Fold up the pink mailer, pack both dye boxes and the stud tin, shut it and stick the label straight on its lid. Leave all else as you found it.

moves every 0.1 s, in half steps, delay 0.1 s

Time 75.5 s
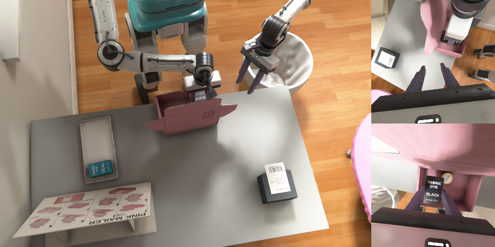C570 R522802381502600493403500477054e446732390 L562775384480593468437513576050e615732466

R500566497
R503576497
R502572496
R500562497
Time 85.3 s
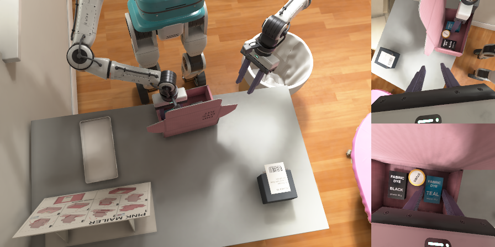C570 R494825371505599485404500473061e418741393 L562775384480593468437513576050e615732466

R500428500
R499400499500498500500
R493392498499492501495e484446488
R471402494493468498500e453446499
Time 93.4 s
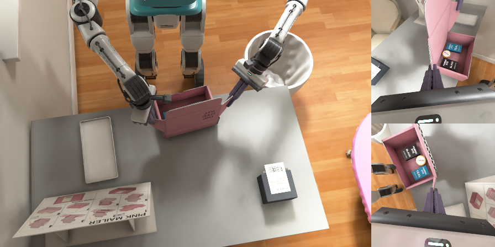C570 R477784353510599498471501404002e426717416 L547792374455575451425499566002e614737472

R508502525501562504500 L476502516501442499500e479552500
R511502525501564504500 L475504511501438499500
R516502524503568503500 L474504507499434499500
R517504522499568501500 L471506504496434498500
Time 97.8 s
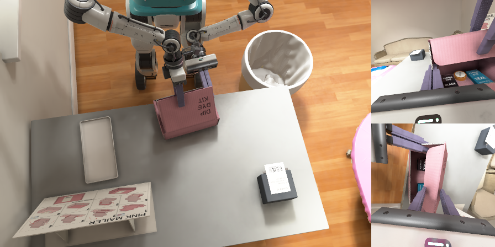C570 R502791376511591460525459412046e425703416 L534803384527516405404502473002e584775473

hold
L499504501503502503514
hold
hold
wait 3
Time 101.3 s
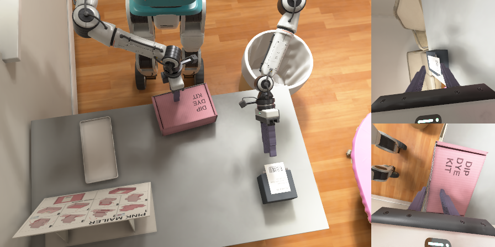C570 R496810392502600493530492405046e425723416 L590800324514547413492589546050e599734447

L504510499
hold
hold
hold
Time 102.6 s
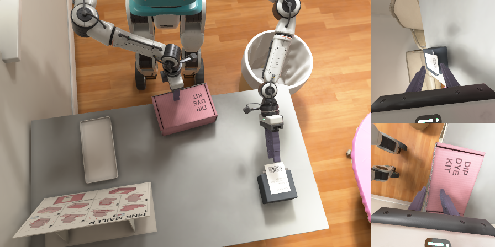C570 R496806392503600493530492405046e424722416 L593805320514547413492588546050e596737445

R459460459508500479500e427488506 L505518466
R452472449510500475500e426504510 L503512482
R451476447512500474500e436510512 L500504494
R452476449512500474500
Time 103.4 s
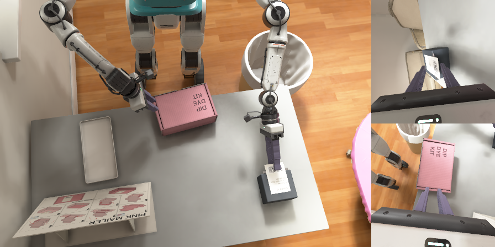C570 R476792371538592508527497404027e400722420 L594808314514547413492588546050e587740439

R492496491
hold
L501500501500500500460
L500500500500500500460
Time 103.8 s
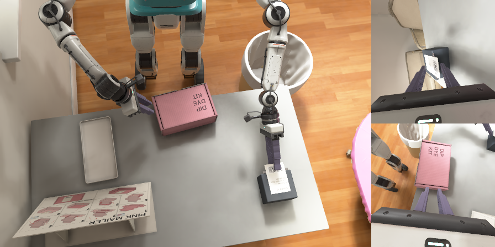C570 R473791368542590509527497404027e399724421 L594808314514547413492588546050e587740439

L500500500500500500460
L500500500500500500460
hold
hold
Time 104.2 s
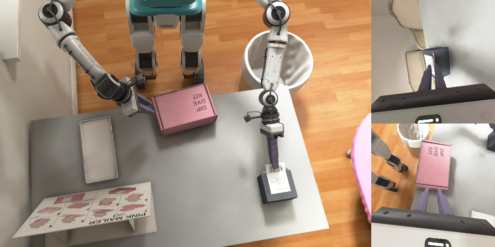C570 R473791368542590509527497404027e399724421 L594808314514547413492588546010e587740439

hold
hold
hold
hold
hold
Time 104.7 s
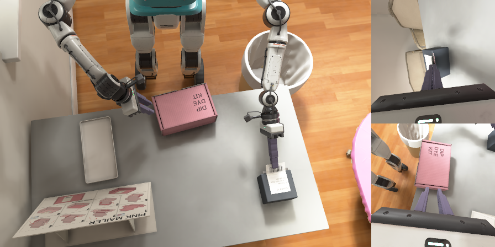C570 R473791368542590509527497404027e399724421 L594808314514547413492588546000e587740439

hold
R500500503
L500498500
hold
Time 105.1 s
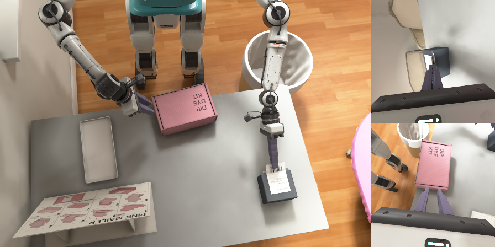C570 R473791368542590509527497404027e398724421 L594808314514547413492588546000e587740439

hold
L500486506
L498468513
L499450514
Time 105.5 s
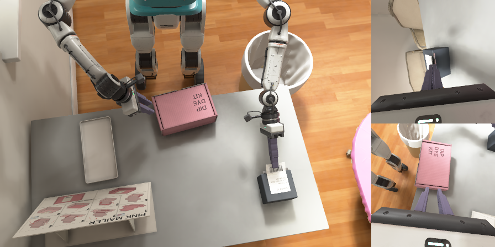C570 R473791368542590509527497404027e398724421 L594806315514547413492588546000e589739440

L498438510
L494434511
L483440520
L456462541e530468519
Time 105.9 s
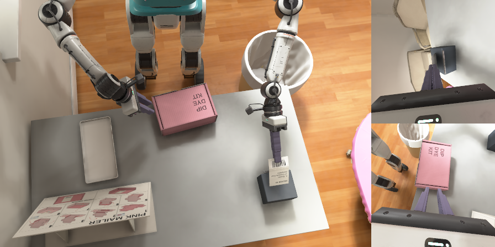C570 R473791368542590509527497404027e398724421 L593793318515547413492588546000e597729443

L430482560500498500500
L418496567500496500500
L417500569500496500500
L415504570
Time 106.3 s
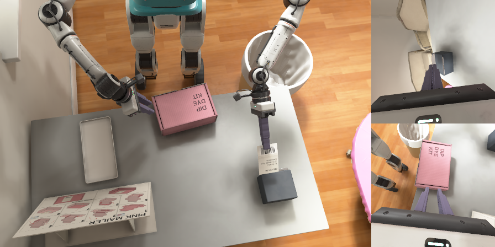C570 R473791369542590509527497404027e398724421 L579788330516547413491588546000e603725448

L415504570500496500500
L415502567
L412504567500498500500e478516482
L411502565500496500500e472516474
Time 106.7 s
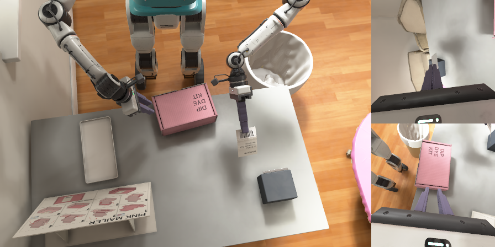C570 R473791368542590509527497404027e398724421 L561788345518547414491588546000e602728448

L413502564500496500500e462522469
L413502564500496500500e457522466
L411500563500496500500
L411498563500496500500
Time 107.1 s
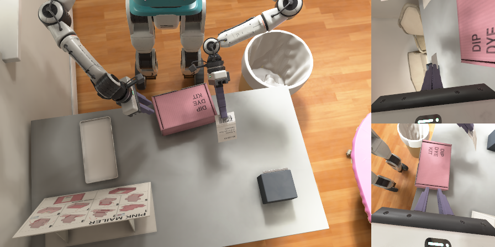C570 R473791368542590509527497404027e398724421 L541789360520547414489588546000e595732442

L413498564500496500500
L413498564500494500500
L411498560e413534468
L415502549500496500500e412528473
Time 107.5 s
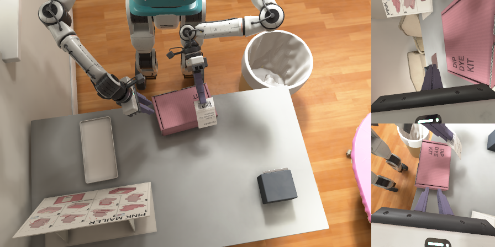C570 R473791368542590509527497404027e398724421 L522788375523547415488588545000e579741434

L422506532
L429512510
L441514494
L465508491
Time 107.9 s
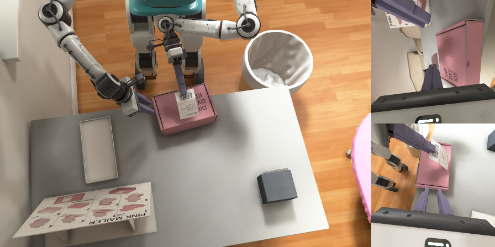C570 R473791369542590509527497404027e398724421 L504789382525547415487588545000e561747430

hold
hold
hold
R531504505 L500512503
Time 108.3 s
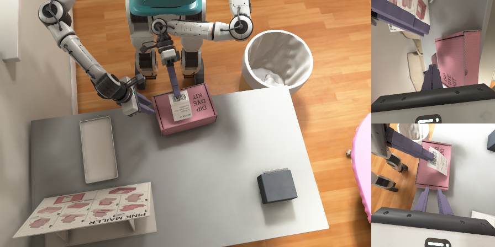C570 R473791369542590509527497404027e398724421 L499790381525547415487588545000e557748430

R562508507 L500524506
R575512509 L498526507
R573510507e552498486 L498524510500502500500
R572510509 L496524511
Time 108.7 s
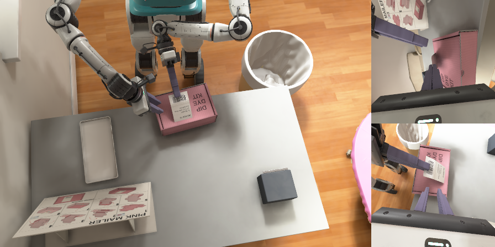C570 R484793370542590509527498404027e406725419 L499794382525547415487588545000e556750431

R572510509 L496526511
R566518508 L496526511e493508504
R558526508500502500500 L496524511
R535538506 L497524508
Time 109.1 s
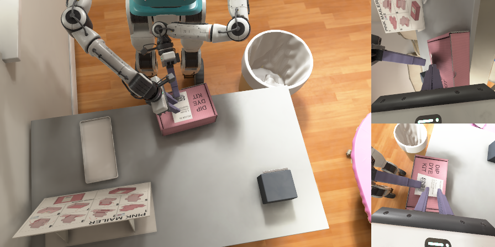C570 R500796372541590509527498404027e418726417 L499800384524547415487588545000e555752432

R512546505 L497524508500500500513
R501530501 L498514504
R500510500
hold
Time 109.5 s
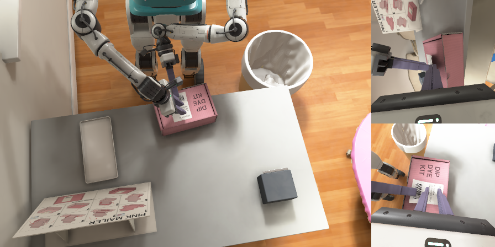C570 R504804373541591509526498403027e423730417 L498804386524547415487588545002e554755433

hold
hold
R500514500500498500500 L500500500
R500528500
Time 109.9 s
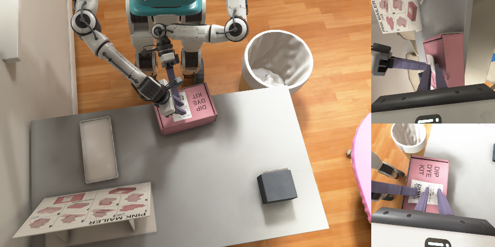C570 R505804373542591509526498403027e423731417 L498804386524547415487588545013e554755433

R501532501500498500500
R501530501
R501526501
L500502500
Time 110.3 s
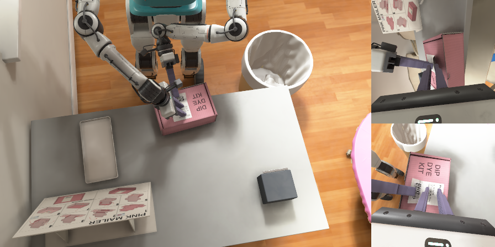C570 R505808373542590509527497404027e424733418 L498804386524547415487588545013e554754433

L498502513
L493502528
L488502535
R500522503 L492498534500502500500
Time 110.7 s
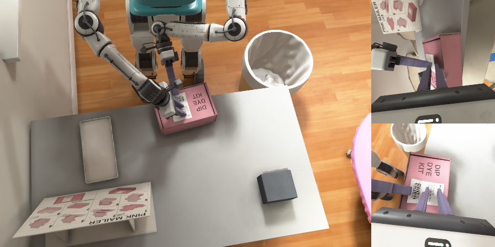C570 R505808373542590509527497404027e424733418 L497804390524547415487588545013e553756434

R500504503 L513490526500514500500
R500486506e492484497 L537484521500524500527e573468492
R494480527 L548482519500530500500
R487486546 L548486521500530500500
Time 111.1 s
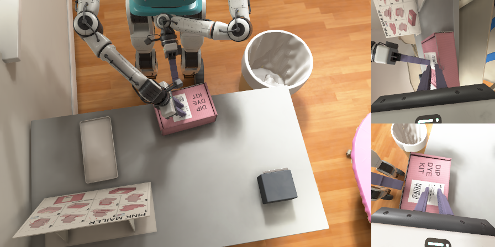C570 R505807373541591510527498404027e423732418 L500802396515547413492588546013e560754434

R486504542 L550490520500528500500
R491518529 L553492517499526499500
R495528515 L553494517486522499500e584480540
R498530504 L553494517474520501500e585504563
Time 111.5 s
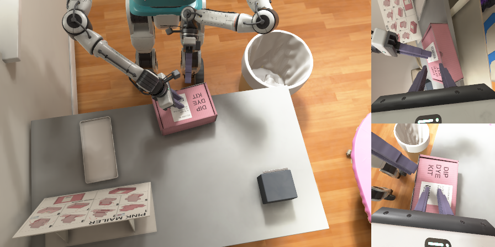C570 R502807381541591509527497404027e415732418 L511800401496546411503589546040e581744437

R499524501 L553494517476530506500e607484587
R499526501 L549494516483538507500e614458602
L531498510491526505500e571466571
hold
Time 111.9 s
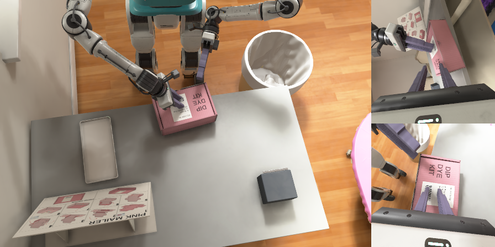C570 R502808382542590509527497404027e414733419 L522798405474531408508595530040e604739455

hold
L499502496500500500500
hold
R499518501
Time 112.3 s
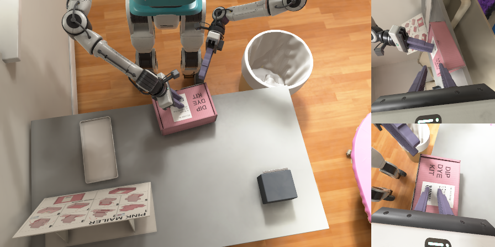C570 R502808382542590509527497404027e414733419 L523798405470529409508596528040e606738458

R496486501
R490450501501498501533 L501500499
R468430494e463460498
R440442492500500500500e445462504
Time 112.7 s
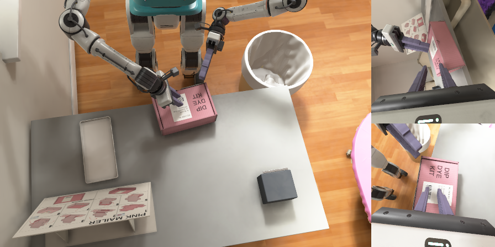C570 R501801382541590510528497404027e413730418 L524798405470529409508596528040e606738458

R421460490
R414468488
R414470488
R413472489
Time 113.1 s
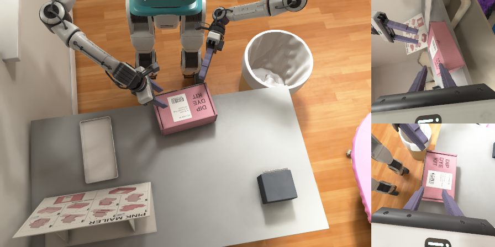C570 R483792379542590509528497404060e399724421 L524798405470529409508596528040e607738458

R413474489e448484522
R421476490e453484523
R452484494e472490514
hold
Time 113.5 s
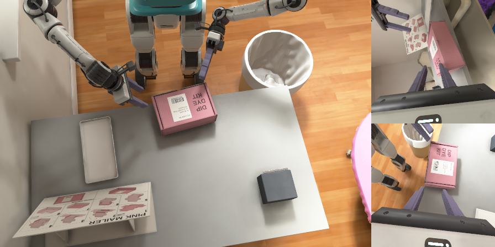C570 R465787377542590509528497404060e387721426 L524798405470529409508596528040e606737458

hold
hold
L525484507493510504520e538478552
L550470517487522509500e569456608
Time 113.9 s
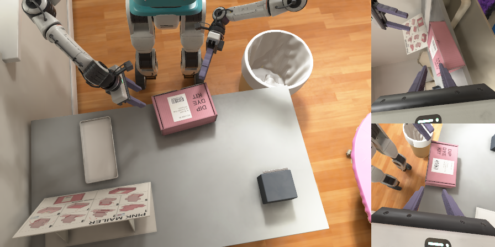C570 R464786377542590510528497404060e386721426 L524797405469528409508596527040e606738458

L562466525490526506500e570438630
L559466525497524503500e552434631
L557466522500522500500e534436625
L554472522503518497500
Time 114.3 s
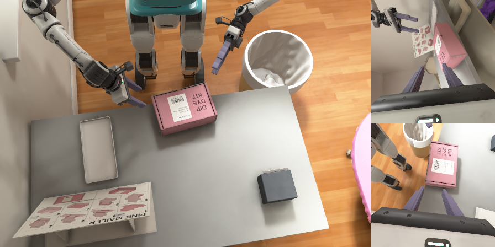C570 R465786377541590510528498404060e386721426 L537790410452522415508598521060e620726484

L536484514503510497500
L511494504
hold
hold
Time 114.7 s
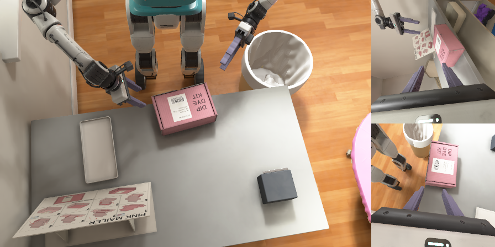C570 R464786377541590510528498404060e386721426 L544787412447524418511597521060e622718499

hold
hold
L500500500
hold
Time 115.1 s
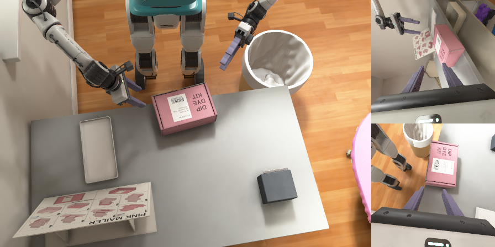C570 R464786377541591510528498404060e386721426 L544787412447524418511597521060e622718498

hold
hold
hold
hold
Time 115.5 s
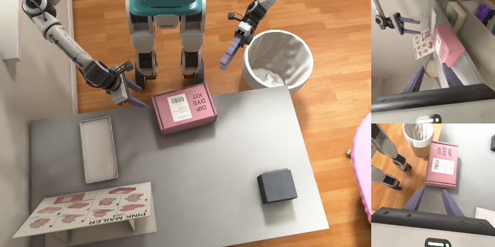C570 R464786377541591510528498404060e386721426 L544787412447524418511597521060e622718499

done
